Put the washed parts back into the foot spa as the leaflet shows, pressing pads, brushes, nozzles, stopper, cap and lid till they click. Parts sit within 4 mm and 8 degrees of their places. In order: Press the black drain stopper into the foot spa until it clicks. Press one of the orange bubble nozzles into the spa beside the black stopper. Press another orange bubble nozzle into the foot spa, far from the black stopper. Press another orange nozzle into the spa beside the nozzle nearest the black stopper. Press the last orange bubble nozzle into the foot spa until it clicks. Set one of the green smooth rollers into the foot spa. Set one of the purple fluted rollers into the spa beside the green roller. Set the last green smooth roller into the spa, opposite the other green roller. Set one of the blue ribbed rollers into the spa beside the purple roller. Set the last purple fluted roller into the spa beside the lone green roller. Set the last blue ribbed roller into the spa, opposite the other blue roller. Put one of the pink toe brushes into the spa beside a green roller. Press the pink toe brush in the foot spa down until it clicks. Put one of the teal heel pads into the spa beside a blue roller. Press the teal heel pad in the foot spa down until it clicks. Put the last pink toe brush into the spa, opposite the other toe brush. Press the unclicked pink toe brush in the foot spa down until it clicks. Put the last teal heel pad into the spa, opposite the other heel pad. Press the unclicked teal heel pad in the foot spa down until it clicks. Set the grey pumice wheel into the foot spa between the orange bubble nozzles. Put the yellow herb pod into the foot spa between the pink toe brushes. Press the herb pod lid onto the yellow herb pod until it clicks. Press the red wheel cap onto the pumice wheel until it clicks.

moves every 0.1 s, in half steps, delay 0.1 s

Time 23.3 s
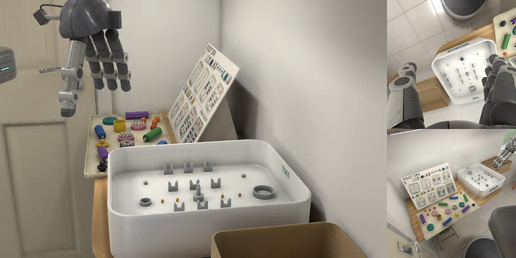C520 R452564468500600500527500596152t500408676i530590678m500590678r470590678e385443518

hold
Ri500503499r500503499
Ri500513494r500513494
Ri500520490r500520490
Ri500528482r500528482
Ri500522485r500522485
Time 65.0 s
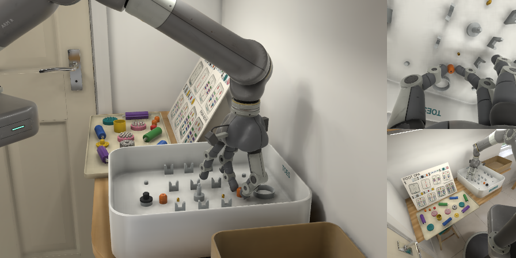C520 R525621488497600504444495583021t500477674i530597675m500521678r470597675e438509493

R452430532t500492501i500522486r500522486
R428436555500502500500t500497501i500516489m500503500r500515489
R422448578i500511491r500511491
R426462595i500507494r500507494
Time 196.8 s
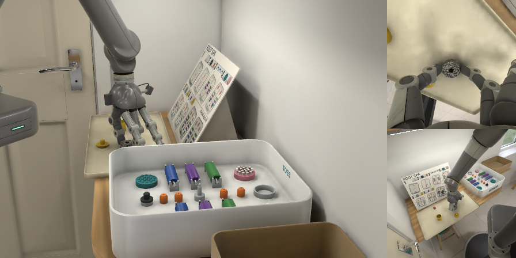C520 R452631579501600499566498425040t500467676i530625657m500530678r470624657e407483541

Rt500507498i500493506m500486496r500494505
R500496500t500509497i500493506m500485495r500493506
R502476496t500510497i500492506m500485496r500492506
R506454487i500492506r500492506
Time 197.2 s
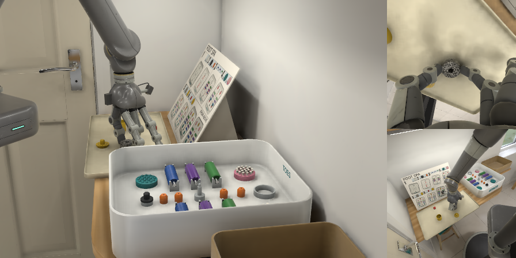C520 R452630579501600499566498425037t500468676i530618662m500529678r470619662e407482540

R521438460i500492506r500492506
R537430432i500492505r500492505
R549430415i500492505r500492505
R552432408i500492505r500492505
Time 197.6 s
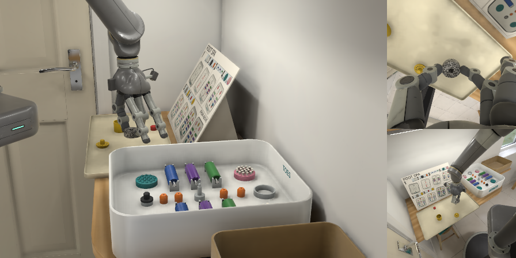C520 R458616568501600499566498425037t500468675i530608669m500529678r470609668e401477532

R553440402500502500500i500492505r500492505
R555448399r500492505
R557462395i500496502r500492504
R558476392498502501500
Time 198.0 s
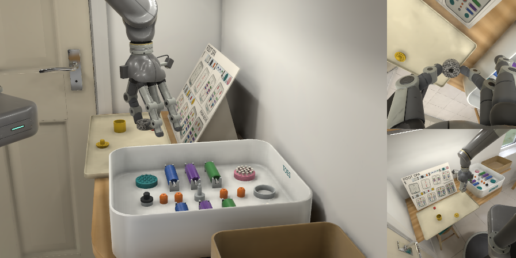C520 R470603546502600500566499425037t500468675i530600675m500529678r470600674e396473522

R560490391
R560498388i500499500r500498501
R560506388500502500500
R560510388499504498500i500498501
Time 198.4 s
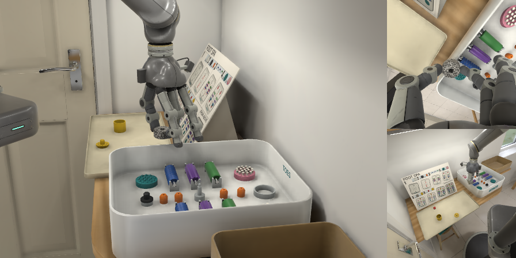C520 R483602521501600500565499424037t500468675i530598675m500529678r470596676e401475515

R558516389i500497501r500499500
R558518392
R555520399
R549520407499502498500
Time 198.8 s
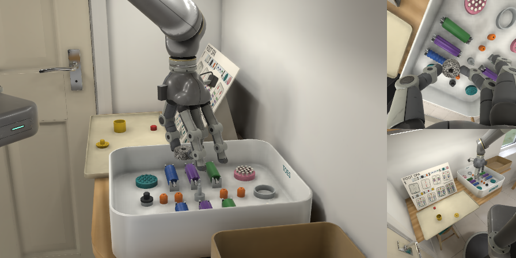C520 R497605497501600499564499423037t500468675i530595676m500529678r470594676e412481507

R535526434
R521528460
R509518484
hold
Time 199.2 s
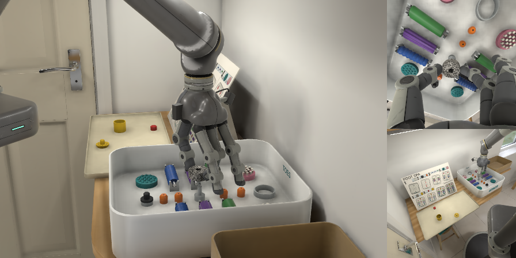C520 R504611484501600499563499423037t500468675i530595676m500529678r470594676e421488500

R498500501
hold
Ri500507497r500505498
Rr500507497
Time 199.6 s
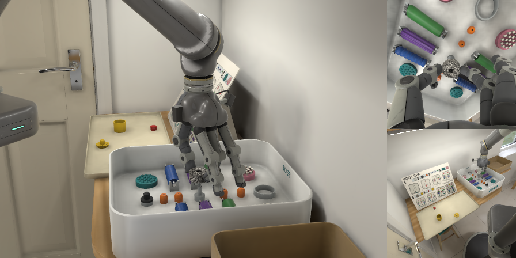C520 R504611484501600499563498423037t500468675i530595676m500529678r470594676e421489500

Ri500507497r500507497
Ri500507496r500507496
Ri500506496r500507496
Ri500506496r500506496
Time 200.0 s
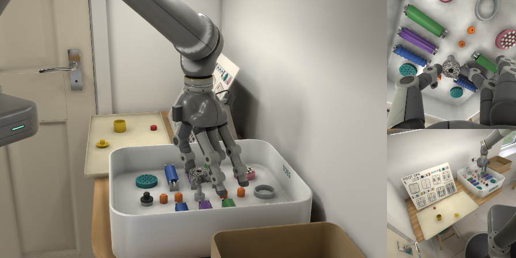C520 R504611484501600499563498423037t500468675i530604672m500529678r470603672e421488500

Ri500506496r500506496
Ri500506496r500506496
hold
hold
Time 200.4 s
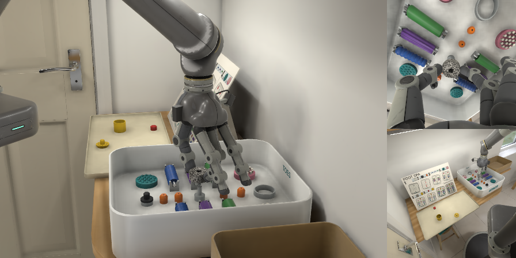C520 R504611484501600499563498423037t500468675i530611667m500529678r470610668e421488500

R500506500
R500512500
R500514500
R500516500
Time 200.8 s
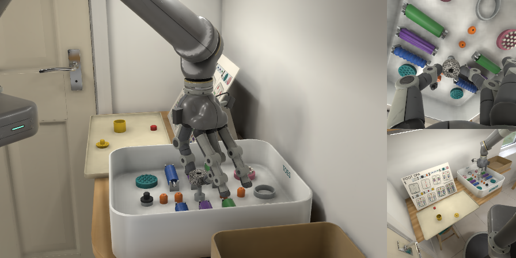C520 R504613484501600499563498423037t500468675i530612666m500529678r470611667e422489500

R500520500
R500524500
R500524500
R500520500
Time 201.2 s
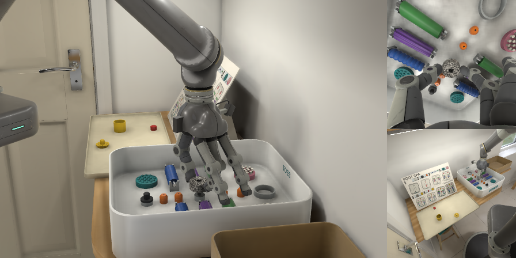C520 R504618484501600499563498423037t500468675i530612666m500529678r470612667e424491500

R498516501
R497512499
hold
hold
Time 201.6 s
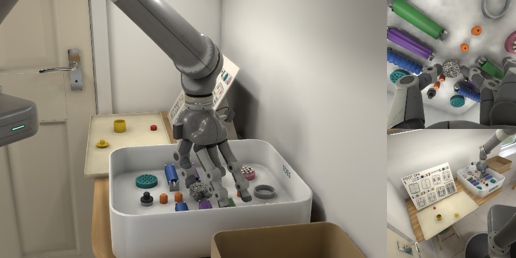C520 R504621484501600499563498423037t500468675i530612666m500529678r470612667e425492500

hold
Rt500505499i500503498m500492498r500503498
R500498500t500499500i500501500m500499500r500501500
Rt500498500i500499500m500501500r500499500
R499496498t500497500i500498501m500503500r500498501
Rt500496500m500504500
R498490501t500493500i500504498m500508500r500504498
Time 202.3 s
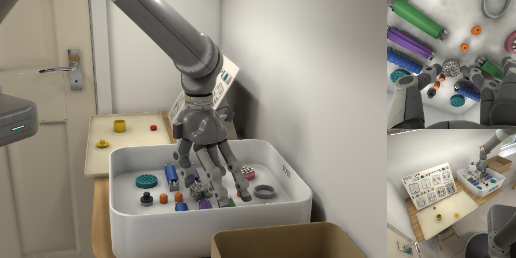C520 R504620484501600499563498423042t500466676i530612666m500531678r470611667e425492500

R494468513500496500500i500508494r500508495
R488444529500490500500i500509493r500509493
R472436562500480500500i500508494r500508494
R459442590498470501500r500506495
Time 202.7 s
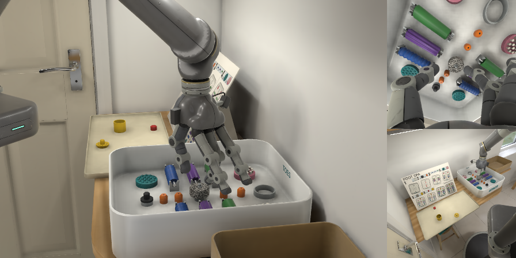C520 R502612489502600499567498426055t500460676i530620661m500538678r470619661e421488501

R451456607499466503500i500503498
R447468612501466502500i500501499r500501499
R445482613501466502500r500503497
R445492616501466502500
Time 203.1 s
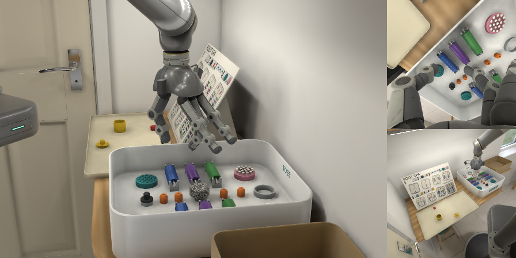C520 R490603512502600499584498446056t500459676i530624658m500539678r470622660e408479509

R445504616501466502500i500503497
R445512616501468502500
R447518615501468502500
R447520615500468500500
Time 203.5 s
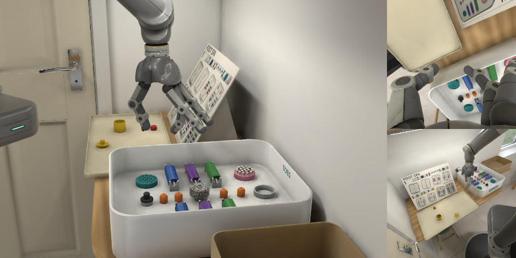C520 R476605542502600499596498473056t500459676i530622659m500539678r470622659e401475517

R447522615500468500500
R447522615501468502500
R447522615501468502500
R447520615502468499500
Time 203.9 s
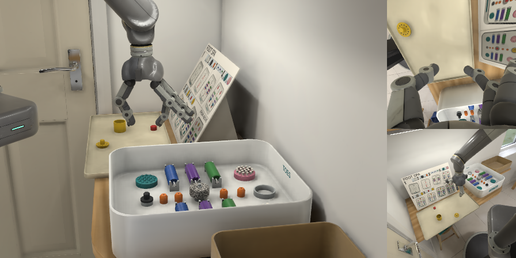C520 R466609564501600499600499494056t500459676i530622659m500539678r470622659e401475523

R445520613502468499500
R445522613501468502500
R447522615501468502500
R448522614502468499500
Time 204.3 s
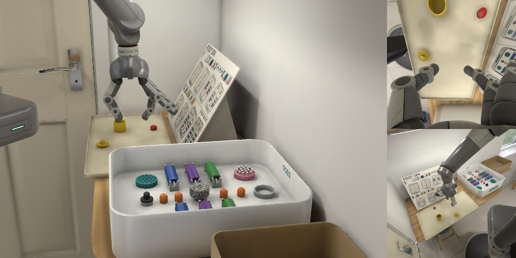C520 R453614590501600500598499519056t500459676i530622659m500539678r470622659e404478533

R451520607502470499500
R455520595503472501500
R467522573503478501500
R477522549500486500500
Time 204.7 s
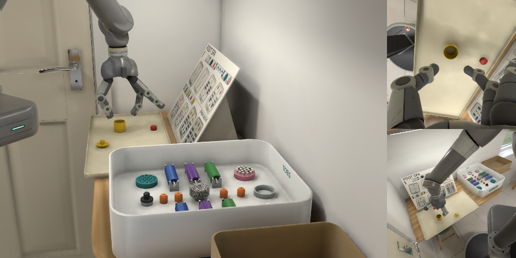C520 R442620614501600500590499543056t500459676i530622659m500539678r470622659e408485547

R488514522
R498504504
R501498497503500501500
hold
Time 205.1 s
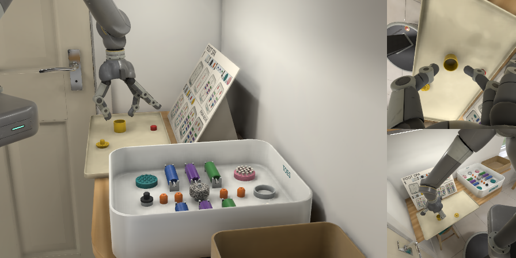C520 R441621617501600500589499545056t500459676i530622659m500539678r470622659e409487549

R500500500
R500502500t500504500i500502498m500496500r500502498
R500514500m500495500
R499524498t500504500m500495500
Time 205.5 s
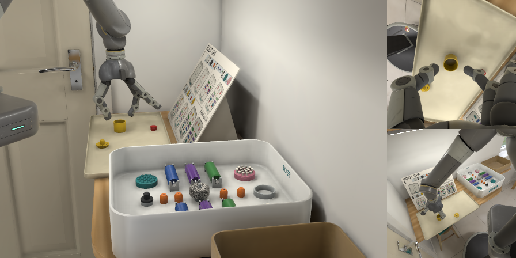C520 R441622617501600501589499545053t500461676i530622660m500537678r470622660e409487549

R497528499t500504500i500503497m500495500r500503497
R498524501t500504500m500495500
R500518500t500504500m500495500
R500512500t500504500m500495500
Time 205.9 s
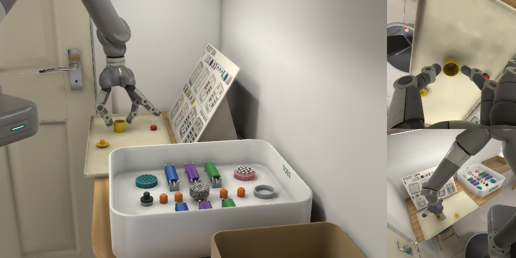C520 R441627617501600501589499545043t500465676i530621660m500531678r470621660e411489551

R499506498t500504500m500495500
Rt500504500m500495500
R500500500t500501500m500497499
Rt500503499i500502498m500493498r500502498
Rt500506498i500497502m500488496r500497502
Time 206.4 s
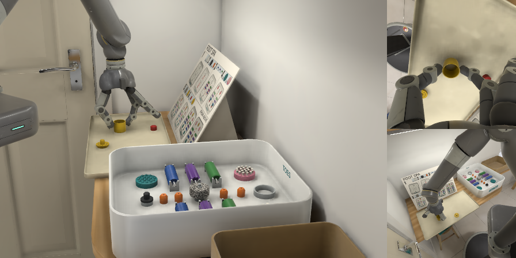C520 R440629617501600501589499545037t500468676i530621660m500528678r470621661e412490552

Rt500507498i500493505r500494505
R501496497t500508498i500493506m500488496r500493505
R503480493499498498500i500496503m500488497r500495504
R508462483499496498500i500498501r500496503
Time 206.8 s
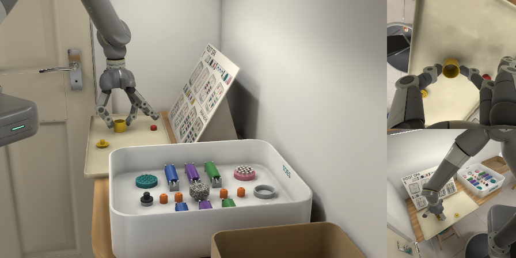C520 R441628617501600501589499545035t500468675i530611668m500527678r470612667e412490552

R523454451500488500500r500494504
R542456419501480502500i500497502r500497502e500470428
R554464397501476502500i500495503e502472420
R558470389500474500500i500495503r500499501
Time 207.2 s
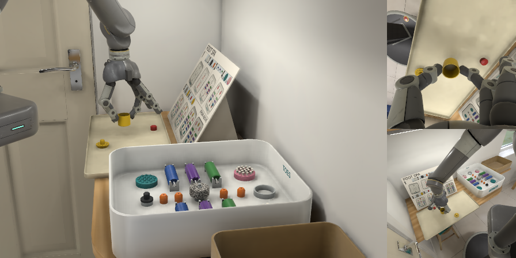C520 R448618604502600501584498555035t500468675i530608670m500526678r470607671e410484541

R557470390498474501500
R557470390498476501500i500497502
R558470389498476501500i500497502r500501499
R560466391500474500500
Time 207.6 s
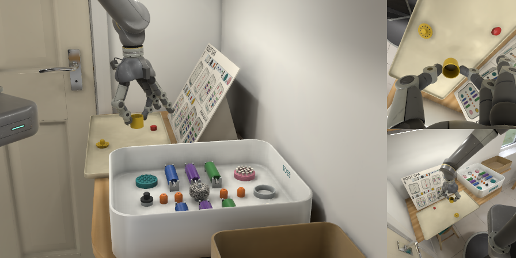C520 R462611576501600502569498572035t500468675i530603673m500526678r470606671e407478522

R560464391499474498500i500500499r500501499
R558466392497474499500i500501499r500497502
R558468392498474501500i500500499r500495503
R560470391498474501500i500496502r500496502
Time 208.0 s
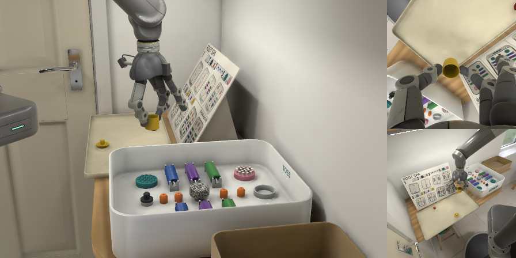C520 R474604555501600502555498583035t500468675i530602673m500526678r470606671e405477513

R558476389498472501500
R558484389500472500500i500495502r500498501
R559492386499474498500r500497502
R561498385497474499500
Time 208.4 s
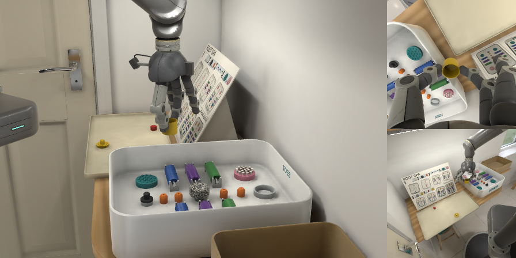C520 R487599530500600503537497593035t500468675i530597675m500526678r470602673e406478503

R565508392497472499500i500498501r500498501
R571518398499472498500r500500499
R581524405500472500500
R591528416500472500500r500499500
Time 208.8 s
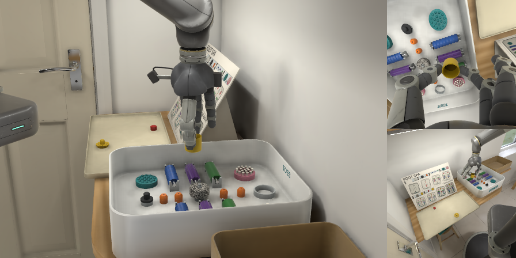C520 R505602504500600502513498599035t500468675i530595676m500526678r470600674e418489489

R602530433499474498500r500496502
R609526451498474497500
R607524470498476497500
R599522482499478498500
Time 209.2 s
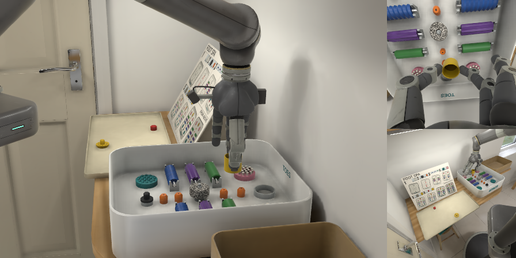C520 R528608491499600502493498600035t500468675i530594677m500526678r470596676e435508485

R578524491499484498500
R554526498499490498500
R527518501498494497500
R508506502
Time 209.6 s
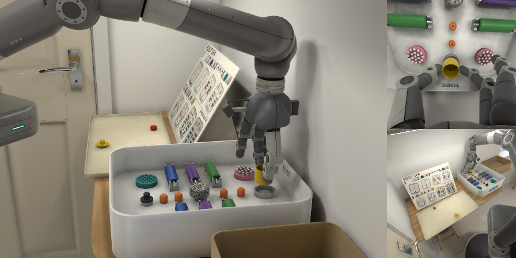C520 R540613490498600502484498599035t500468675i530594677m500526678r470596676e444522488

hold
hold
R501500502
hold
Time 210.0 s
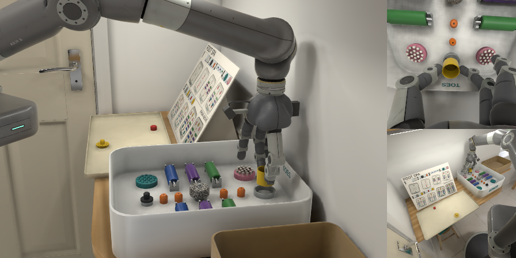C520 R541614490500600501484499599035t500468675i530594677m500526678r470596676e445522488

Ri500506497m500489497r500506497
hold
hold
Ri500506497r500506497
Ri500506497r500506497
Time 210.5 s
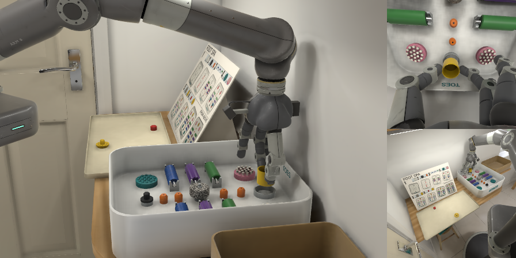C520 R541614490500600501484499599035t500468675i530599674m500526678r470601673e445522488

Ri500506497r500506497
Ri500505497r500505497
Ri500505497r500505496
hold
